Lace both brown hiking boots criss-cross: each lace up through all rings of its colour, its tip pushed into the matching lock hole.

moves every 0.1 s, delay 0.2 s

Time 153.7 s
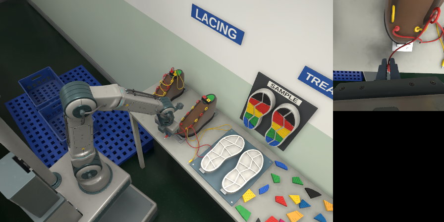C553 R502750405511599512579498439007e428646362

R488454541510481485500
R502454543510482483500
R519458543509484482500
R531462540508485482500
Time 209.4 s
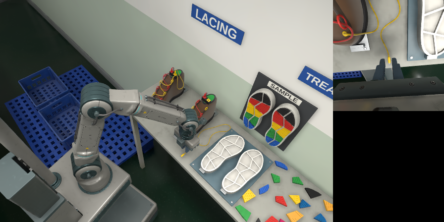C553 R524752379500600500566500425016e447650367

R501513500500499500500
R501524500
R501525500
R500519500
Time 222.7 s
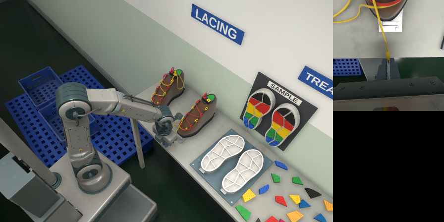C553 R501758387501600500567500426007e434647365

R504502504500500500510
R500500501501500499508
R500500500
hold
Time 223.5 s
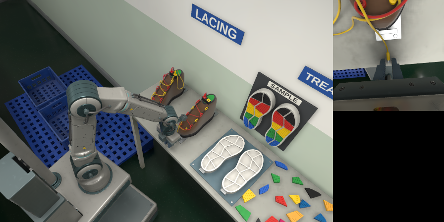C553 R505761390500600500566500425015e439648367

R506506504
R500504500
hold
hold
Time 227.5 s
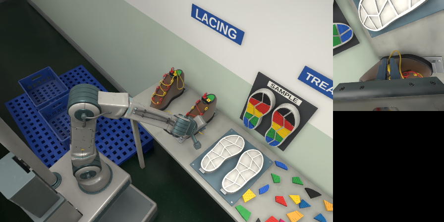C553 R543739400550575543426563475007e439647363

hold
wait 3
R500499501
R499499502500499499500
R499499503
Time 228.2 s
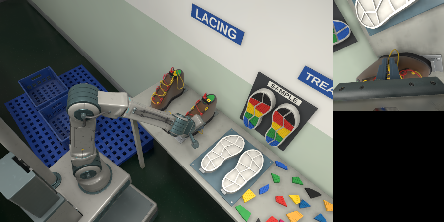C553 R543739400550575543426563475007e439647363

R498499504
R497499505
R497499505
R497499505
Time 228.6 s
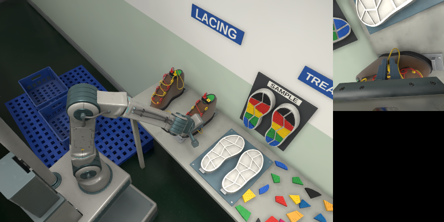C553 R542739402550575544427564474007e438647363

R497498505
R497498505
R497499505
R497500505
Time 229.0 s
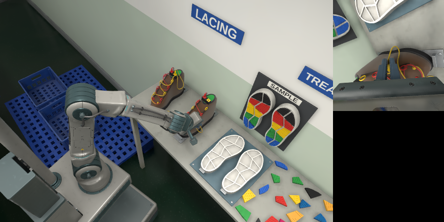C553 R541738404550575544427564474007e437647363

R497500504
hold
hold
hold
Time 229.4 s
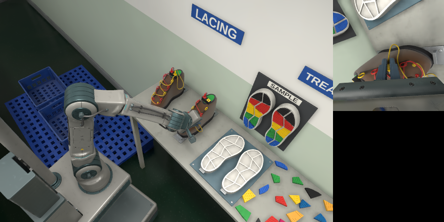C553 R540738406550575544427564474007e436647363

R500500500500500500518
hold
hold
hold
R499499502497496498500
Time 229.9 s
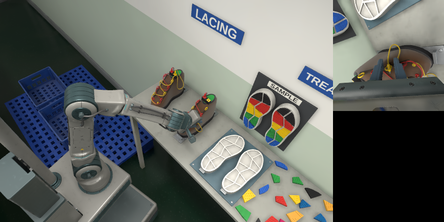C553 R540738406550575544427564474025e436647363

R496497506490485491500
R492496510487479487500
R490499512491486492500
R492502510
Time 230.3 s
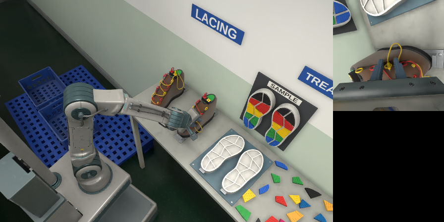C553 R538737408550575544441566455025e435647363

R496502506
R499501502501500500475
hold
hold
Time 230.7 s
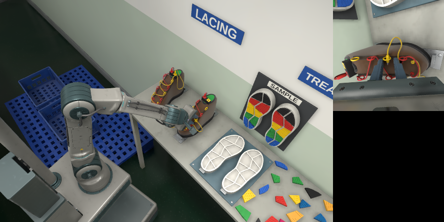C553 R536737411550575544444566451007e434646363

hold
hold
hold
R494499505
R487496509498499500500
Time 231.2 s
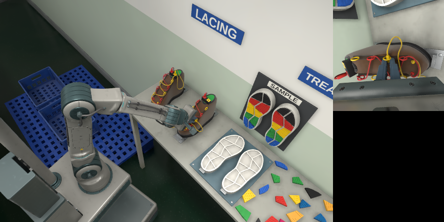C553 R536737411550575544444567451007e434646363

R483489502491491499500
R481485489484482498500
R476492478479475498500
R471503473476470498500
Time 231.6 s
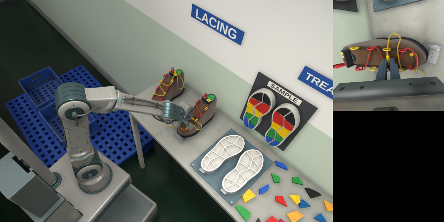C553 R529734411545579541452560436007e428645361

R470515472474466499500
R470522471474464501500
R469526472475463503500
R470526473477462505500
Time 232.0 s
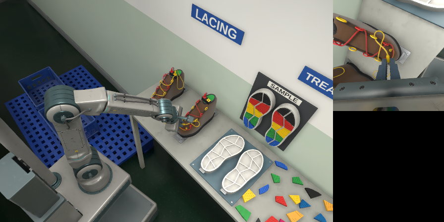C553 R516738400529592528492531405007e424645358

R471529475479462507500
R475532477481462509500
R482533483485466509500
R490531491489473508500
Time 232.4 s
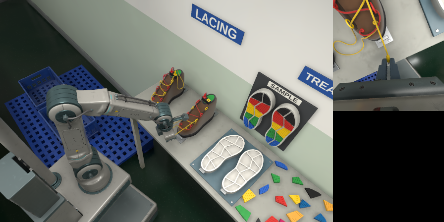C553 R504750389509599509545504411007e427645360

R501524502494485505500
R510516510
R510508509
R504502504501500499510
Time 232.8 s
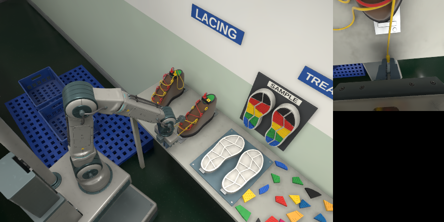C553 R504761389500600500566500425007e437647366

R500499501501500499508
R501499501
R511499509
R518499516
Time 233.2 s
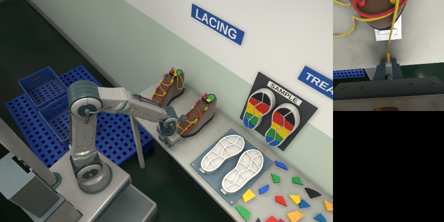C553 R505761390500600500566500425015e438648367

R514503513
R505504504
R500503500
hold
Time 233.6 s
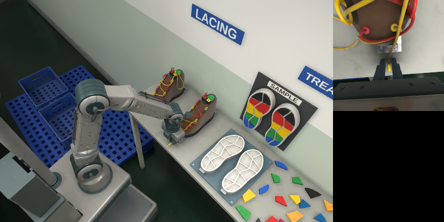C553 R510762395500600500566500425015e443649370

hold
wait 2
R500500499
R500500498
hold
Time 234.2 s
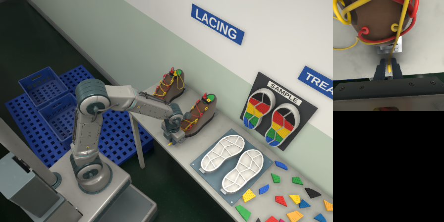C553 R510763395500600500566500425015e443649370

hold
R500500500500500500485
hold
hold
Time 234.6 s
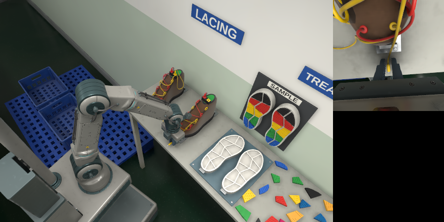C553 R510763394500600500566500425014e443649370

hold
hold
hold
R499486500502499498500
R499471501504498495500
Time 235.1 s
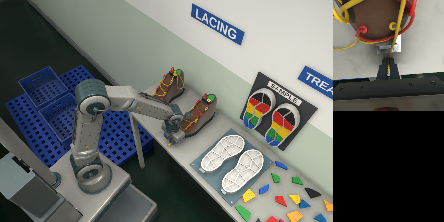C553 R510763394500600500566500425006e443649370

R499454502507496492500
R499444505509494490500
R499438510509493489500
R498438515509493489500
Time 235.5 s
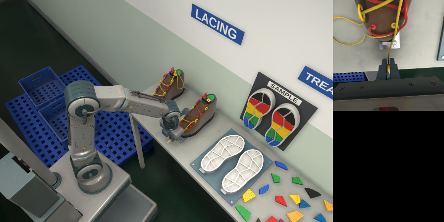C553 R510748395509599508569500428006e429646362

R498440521509494490500
R497442524509495491500
R497444529508495491500
R498445532508495491500
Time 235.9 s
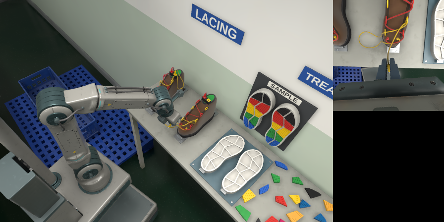C553 R509722402523595522575497434007e415645354

R497446534508495490500
R497446534508495490500
R497446534507495490500
R497447534507496490500
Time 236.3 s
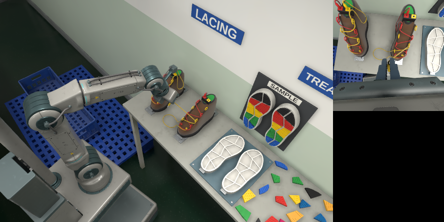C553 R508698416534587535579493440007e410645352

R497447534508496490500
R497446534508496490500
R498446534507496489500
R497446535507496489500
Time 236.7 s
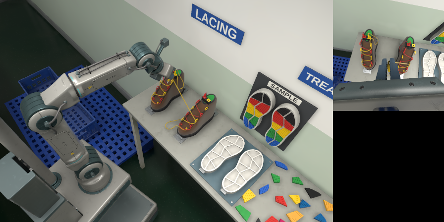C553 R507675431544578545582487444007e411645352

R497446534507496489500
R497446533507497489500
R497446534507497489500
R497447533506497489500
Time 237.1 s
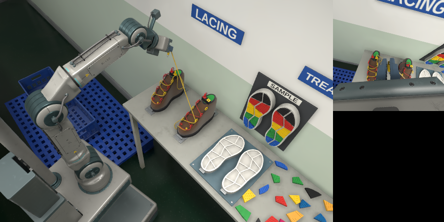C553 R506652445552565555582479447007e415645357

R498456528505498491500
R499468522504498493500
R501490512500497494500
R503513503495495494500
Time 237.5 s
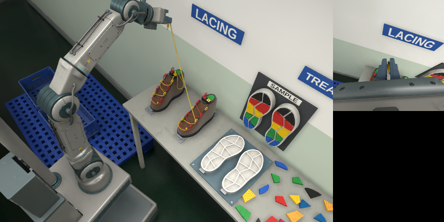C553 R505631458559553561580472448007e422645364

R504535497489492492500
R506551494484489490500
R508560493480486489500
R508563491479485488500
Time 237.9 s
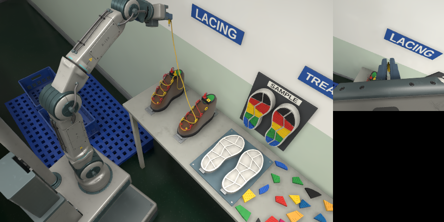C553 R506640459558553561581458459007e419645361

R508563489479485488500
R508562487480484489500
R509562486480483490500
R509562485480483489500
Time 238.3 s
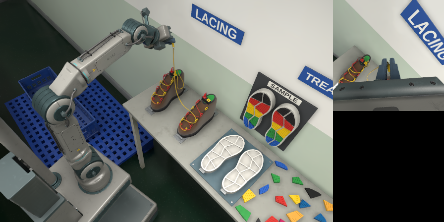C553 R510666455555561556577437493007e417645358

R508561484480482489500
R509561483480482490500
R510561483481482491500
R510561484482482491500
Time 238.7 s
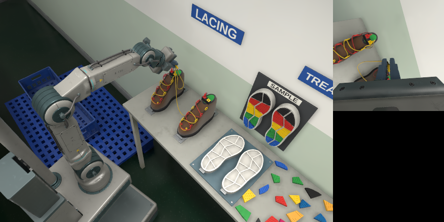C553 R513693449551569551563430532007e419645358

R511558482483482490500
R513555480485484490500
R515544479490490493500
R518532478496496496500
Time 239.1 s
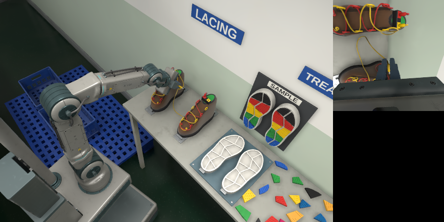C553 R518718441548575545541435564007e424645362

R518521479
R516514482
R510507489
hold
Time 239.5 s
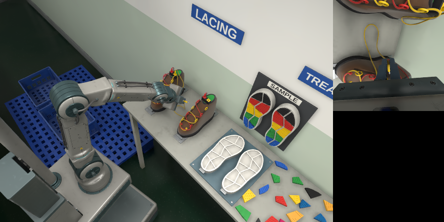C553 R525731432550575543534437570007e429646365

hold
hold
hold
hold
